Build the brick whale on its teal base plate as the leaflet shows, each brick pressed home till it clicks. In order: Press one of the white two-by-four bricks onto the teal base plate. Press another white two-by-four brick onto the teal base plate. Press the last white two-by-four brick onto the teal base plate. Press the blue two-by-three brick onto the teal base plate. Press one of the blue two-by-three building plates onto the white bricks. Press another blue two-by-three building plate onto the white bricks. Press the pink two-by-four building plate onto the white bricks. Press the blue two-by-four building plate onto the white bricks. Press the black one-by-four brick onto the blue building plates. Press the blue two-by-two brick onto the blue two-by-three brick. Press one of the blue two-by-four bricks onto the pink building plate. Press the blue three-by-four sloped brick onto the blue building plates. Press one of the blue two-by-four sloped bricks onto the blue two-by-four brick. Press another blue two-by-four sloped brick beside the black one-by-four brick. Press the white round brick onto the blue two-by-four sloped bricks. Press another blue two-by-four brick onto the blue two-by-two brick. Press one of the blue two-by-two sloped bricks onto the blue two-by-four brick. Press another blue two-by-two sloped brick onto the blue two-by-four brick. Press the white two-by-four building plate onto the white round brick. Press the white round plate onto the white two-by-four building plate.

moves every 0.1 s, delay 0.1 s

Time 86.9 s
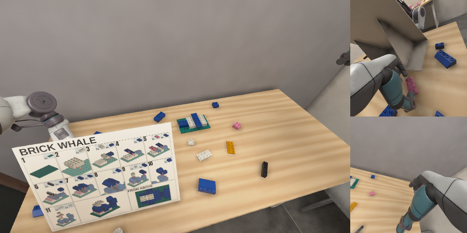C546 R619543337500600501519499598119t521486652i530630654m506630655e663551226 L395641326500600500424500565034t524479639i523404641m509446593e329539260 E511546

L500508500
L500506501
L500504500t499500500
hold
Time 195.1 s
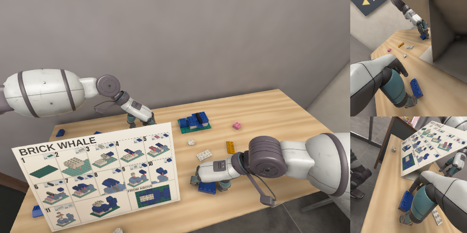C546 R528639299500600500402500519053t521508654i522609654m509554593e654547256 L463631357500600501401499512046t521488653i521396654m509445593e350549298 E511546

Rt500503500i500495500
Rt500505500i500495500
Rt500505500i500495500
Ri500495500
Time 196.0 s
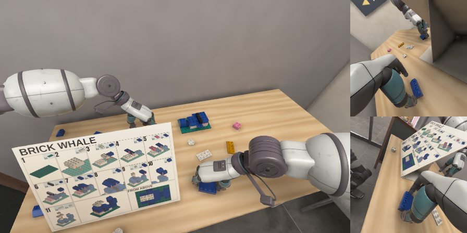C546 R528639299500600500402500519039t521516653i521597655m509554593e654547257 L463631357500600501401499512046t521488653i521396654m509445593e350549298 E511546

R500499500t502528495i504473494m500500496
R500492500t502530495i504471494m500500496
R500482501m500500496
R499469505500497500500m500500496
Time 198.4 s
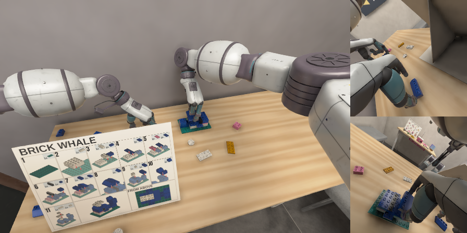C546 R519622377498600499519499402037t521518653i522595654m509556579e578542319 L463631357499600501401499512046t521488653i521396654m509445593e350549299 E511546

R501514503
R500508501
R500504500
Re500496500
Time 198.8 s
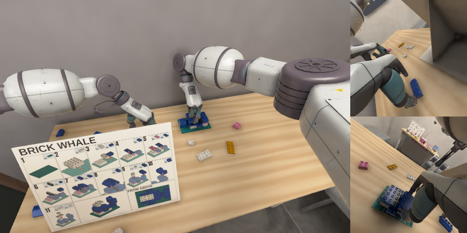C546 R519627378499600499522500402037t522518653i522596654m509556579e574546320 L463631357499600501401499512046t521488653i521396654m509445593e350549298 E511546

hold
hold
hold
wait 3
R503501500501499500500
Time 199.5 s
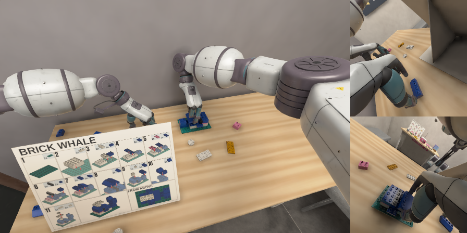C546 R519627378499600500522500402037t522518653i522596654m509556579e574545320 L463631357500600501401499512046t521488653i521396654m509445593e350549298 E511546

R505502499501498500500
R506503499501498500500t501529494
R504503500
R502503500
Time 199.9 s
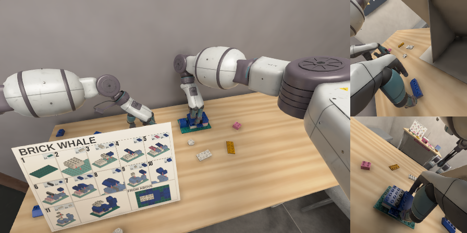C546 R521628378499600501524501403037t522518653i522596654m509556579e576545319 L463631357500600501401499512046t521488653i521396654m509445593e350549298 E511546

R501503500
R500504500
R500504500
R500504500
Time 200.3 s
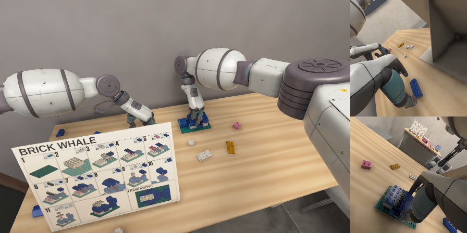C546 R522629378499600501524501403037t522518653i522596654m509556579e576546319 L463631357500600501401499512046t521488653i521396654m509445593e350549298 E511546

hold
R500502500501499500500
hold
R500502500500500500500
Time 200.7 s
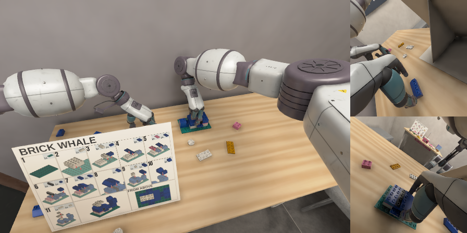C546 R522630378499600501524502403037t522518653i521596654m509556579e576546319 L463631357500600501401499512046t521488653i521396654m509445593e350549299 E511546

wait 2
R500500500t501515498i502485498
R500498500t500499500i500499500
R500492500i500501500
R500486500
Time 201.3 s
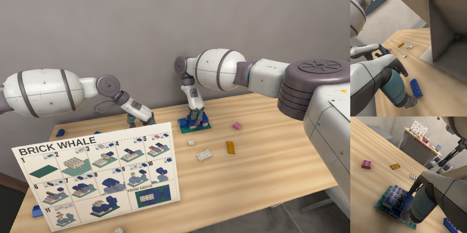C546 R522629378499600501524501403039t522517653i521596654m509556579e576546319 L463631357499600501401499512046t521488653i521396654m509445593e350549298 E511546

R500484500t500501500i500501500
R501487498t500499500e503490500
R502492489t500496500i500504500m500499504
R503496479499500500500i500505500m500499508
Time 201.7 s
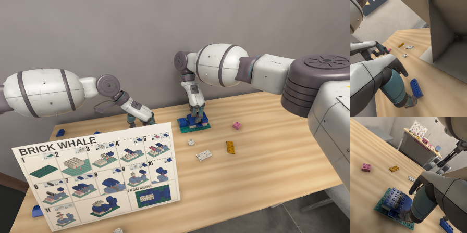C546 R522624378499600502525502403040t522516653i521598654m509556579e577543319 L463631357500600501401499512046t521488653i521396654m509445593e350549299 E511546

R503500475m500498509
R503502478499500499500m500500508
R501507487m500500506e506501498
R500513496t499500500m500501504e499504500
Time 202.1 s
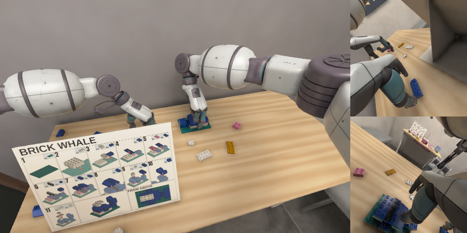C546 R523623370500600501525501403045t522513653i521602654m509554587e585542317 L463632357500600501401499512046t521488653i521396654m509445593e350549298 E511546

R499516500e496508501
R500518500m500500501e497511500
R502520500m500500501e497511500
R502522500t503501501
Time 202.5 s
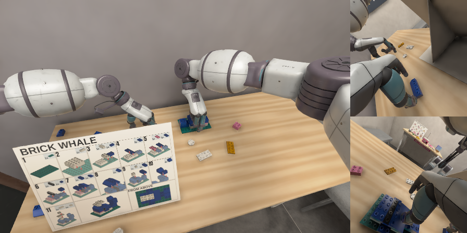C546 R523628368500600502525502403046t519512653i521602654m509554592e586544317 L463632357500600501401499512046t521488653i521396654m509445593e351549299 E511546

R503520500t505503501
R503516501t508505501
R503506502t511507501
R504496501t513509502
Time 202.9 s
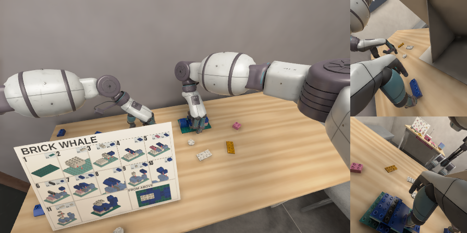C546 R522630368499600506526506403051t513508652i521602654m509554593e587545317 L463632357500600501401499512046t521488653i521396654m509445593e351549299 E511546

R503494501t513509501
R501496500496501499500t506506501
Rt500501500
hold
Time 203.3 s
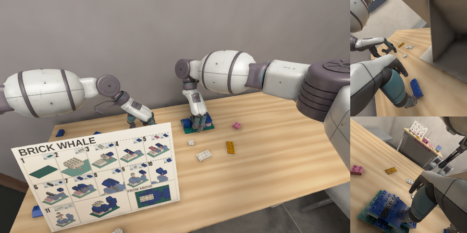C546 R523628367500600501525501403042t526516654i521602654m509554593e586544316 L463632357499600501401499512046t521488653i521396654m509445593e350549298 E511546

Rt496498499
Rt496497499
R500496501t497497500
R500488500e502491500
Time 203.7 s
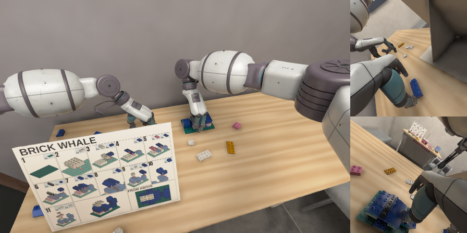C546 R523628367500600500525500403043t523515653i521602654m509554593e585545317 L463632357500600501401499512046t521488653i521396654m509445593e350549298 E511546

R500486510e494490503
R500491528e478496507
R499498538e468502509
R498503539e464505508
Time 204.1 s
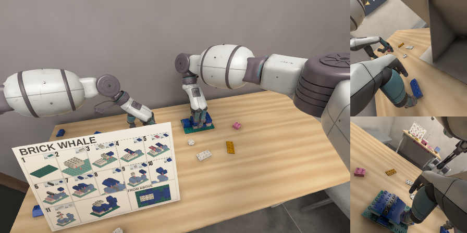C546 R523623373500600500524500403045t522513653i521603654m509554593e581542318 L463631357499600501401499512046t521488653i521396654m509445593e350549299 E511546

R499507529e470506506
R500509513
R500514502
R501517499
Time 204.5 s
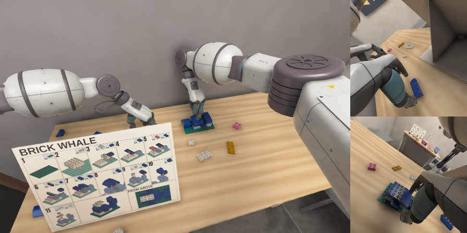C546 R523625384500600499524499403045t522513653i521603654m509554593e569545321 L463632357500600501401499512046t521488653i521396654m509445593e351549298 E511546

R500519500
R500523501
R501523501i501500501
R503522501
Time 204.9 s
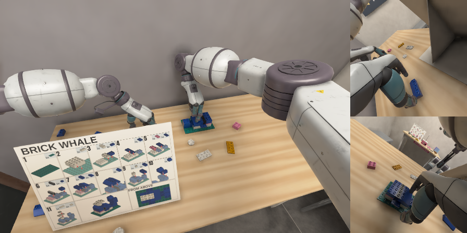C546 R522629385500600497524497403046t522513653i520604654m509554593e567548322 L463631357500600501401499512046t521488653i521396654m509445593e351549300 E511546

R504515502i502498502
R503504502
R503498502e518490497
R503498501e515490498
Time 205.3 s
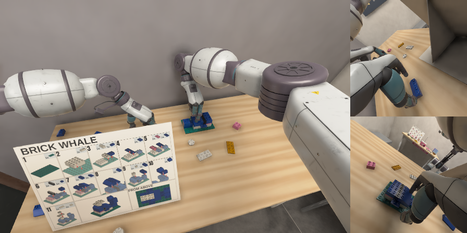C546 R522629384501600495524495403046t521513653i520604654m509554593e566548322 L463632357500600501401499512046t521488653i521396654m509445593e351549299 E511546

hold
Ri501498500
hold
hold
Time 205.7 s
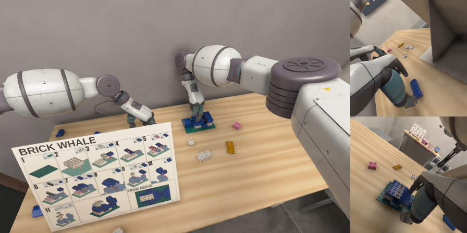C546 R523627384500600499524499403045t521513653i522602655m509554593e569546321 L463631357500600501401499512046t521488653i521396654m509445593e350549299 E511546

hold
R500501501i500500499
hold
hold
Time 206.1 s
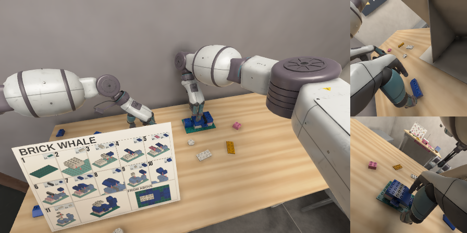C546 R523628385500600500524500403045t521513653i522602655m509554593e569546321 L463631357500600501401499512046t521488653i521396654m509445593e350549298 E511546

R500501500i499500500
R500501500i499500500
R500500500
R500494500i500501500
R501488498
R505489486
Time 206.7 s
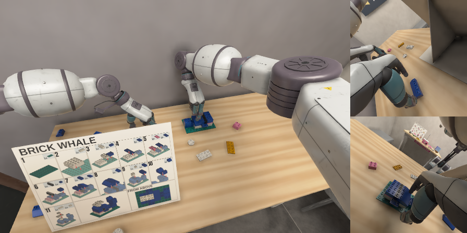C546 R523626384500600500525500403045t522513653i521602654m509554593e569545321 L463631357500600501401499512046t521488653i521396654m509445593e350549298 E511546

R511495474
R513499470e536493491
R512502474
R506507484
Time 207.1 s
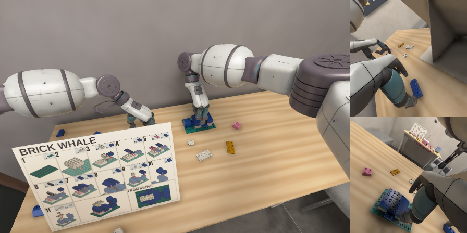C546 R526624376501600501525501403046t522513653i522603654m509554593e581543318 L463631357500600501401500512046t521488653i521396654m509445593e350549298 E511546

R501513494
R499515500
R500516501
R502521500t501500500
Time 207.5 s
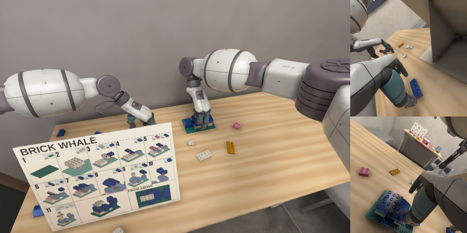C546 R528628372500600501525501403045t521513653i522603654m509554593e586544317 L463632357500600501401499512046t521488653i521396654m509445593e351549299 E511546

R502524500
R502523500t506501500
R503519501t509503501e491508503
R504507502t511505502e491501503
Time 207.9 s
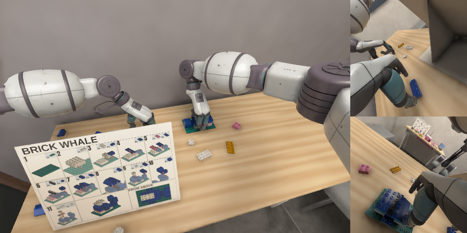C546 R527630373498600505525506403050t513509652i522603654m509554593e587546317 L463632357500600501401499512046t521488653i521396654m509445593e351549300 E511546

R505496502t514507502
R504494501t514508502
Rt505504500
Rt500501500
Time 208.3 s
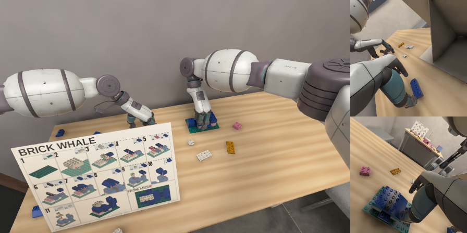C546 R528628371499600501525501403043t526515654i522603654m509554593e586544316 L463632357499600500401499512046t521488653i521396654m509445593e350549298 E511546

Rt498499500
Rt496498500
Rt496498499
hold
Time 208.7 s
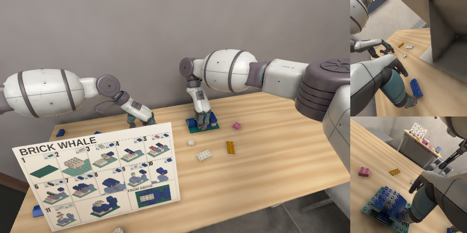C546 R528628372500600500525500403044t524515654i522603654m509554593e585544317 L463631357500600501401499512046t521488653i521396654m509445593e350549298 E511546

Rt498499500
R500499500
hold
hold
hold
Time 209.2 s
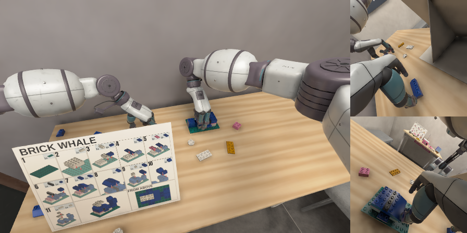C546 R528628372500600500525500403045t521513653i522603654m509554593e585544317 L463631357500600501401499512046t521488653i521396654m509445593e350549299 E511546

R501493499
R501485496500501500500t500501500i500498500
R501480487500504500500t500505500i500494500
R501482476500507500500t500508500i500491500e523489492
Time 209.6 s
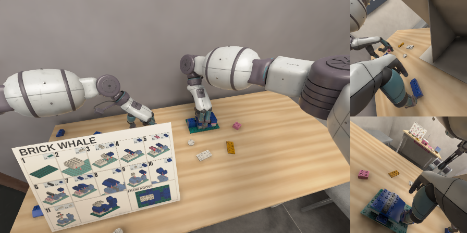C546 R528625371500600500524500403045t521513653i522603654m509554593e587543316 L463632357500600501401499512046t521488653i521396654m509445593e350549298 E511546

R503489461500511500500t500511500i500490500e535492486
R502496448499514500500t500511500i500495500e543498480
R502500440499516501500t500505499i500494499m500500499e545502477
R501500437499518501500t500498500i500499500m499500500e547502473
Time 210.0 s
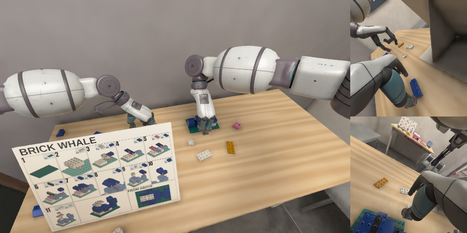C546 R529620352501600501506501400028t521526654i522592654m509554593e601539311 L463632357500600501401500512046t521488653i521396654m509445593e350549298 E511546

R500500435498519501500t500499500i500497500m500500501e544503472
R499500434498518501500t500501500i500499500m500500501e541503471
R496499435499518501500t501513498i502488498m500500498e537503471
R494500435498518501500t500501500i500500501m500501500e536504470
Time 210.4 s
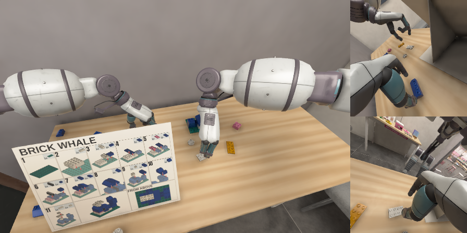C546 R529620325501600501480502402026t522526653i522589654m509554593e619539299 L463631357500600501401500512046t521488653i521396654m509445593e350549298 E511546

R491500435498518501500t500502500i500499500m500500501e531504472
R488500436498518501500t499496501i499504501m500500501e527504474
R481500439498518501500e520505480
R474500442499519501500t500499500e510505488
